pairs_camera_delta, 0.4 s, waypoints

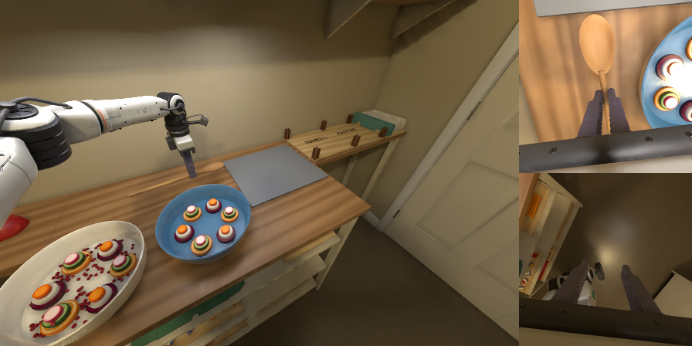R 448 139 223, 0 79 62, 75 40 -52, 60. L -259 1 666, 0 79 62, 53 52 -67, 11. Base. Head 15 38. Camera 1337, 0 -79 -61

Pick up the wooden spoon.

R: position x=+0 y=+0 z=+0 rotation rx=+0.1 ry=+0.0 rz=+0.0 | L: position x=-20 y=-23 z=-99 rotation rx=-0.5 ry=-21.1 rz=-16.1 grip=-11 | base forward=+0 left=+0 turn_left=+0.0 | head pan=-0.1 tilt=+0.0
